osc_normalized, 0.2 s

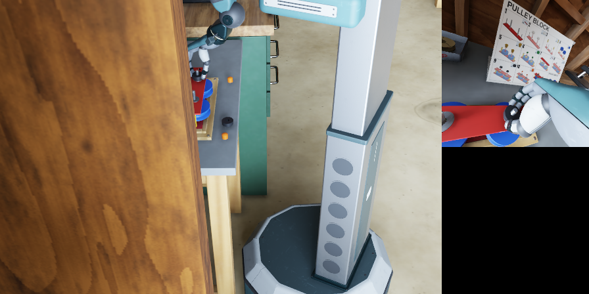R 411 73 951, -1 23 -97, 98 -17 -5, 27, tips 10 26 124, 24 67 125, 7 68 125. Base. Camera -408 1299 1847, 40 -66 -63, -87 -48 -6

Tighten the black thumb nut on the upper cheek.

[-0.004, -0.001, -0.001, 0.143, -0.038, -0.189, 0.77, 0.010, 0.002, 0.005, 0.000, 0.000, 0.000, 0.000, 0.000, 0.000, 0.000, 0.000, 0.000]
